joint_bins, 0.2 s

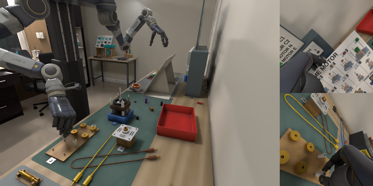R joints 94 55 -136 109 -8 -58 55, 370 -318 849, 1 -34 -94, 100 2 0, 1, tips 16 34 125, 16 56 126, 6 45 63, -10 42 56, -22 41 51. L joints 103 55 -51 115 72 -98 -8, 331 447 1134, 0 0 -100, -100 0 0, 96, tips 15 12 123, 21 -106 124, 4 -106 125, -13 -107 122, -28 -104 102. Torso joints 685. Base. Camera 855 -502 1202, -53 75 -39, 81 59 2

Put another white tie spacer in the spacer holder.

128 125 126 122 124 131 130 0 128 128 128 128 128 128 128 128 128 128 128 128 128 128 128 128 128 128 128 128 128 128 255 128 128 128 128 128 128 128 128 128 128 128 128 128 128 128 128 128 128 128
